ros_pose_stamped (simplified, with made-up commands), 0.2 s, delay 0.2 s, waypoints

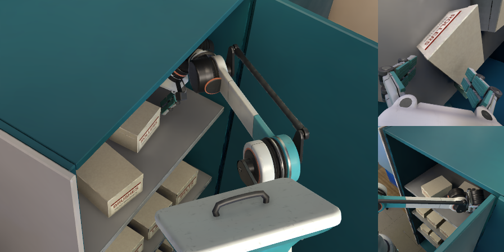R 716 -82 70, 29 46 -84, 41 73 54, 116. Camera -309 641 1453, 48 -43 -76, -59 -80 7
pose: {position: {x: 0.7159, y: -0.0819, z: 0.0705}, orientation: {x: 0.244, y: 0.928, z: 0.271, w: 0.083}}
gripper: {position: 0.1158}

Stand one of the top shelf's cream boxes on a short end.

pose: {position: {x: 0.7437, y: -0.0586, z: 0.0528}, orientation: {x: 0.145, y: 0.946, z: 0.286, w: 0.045}}
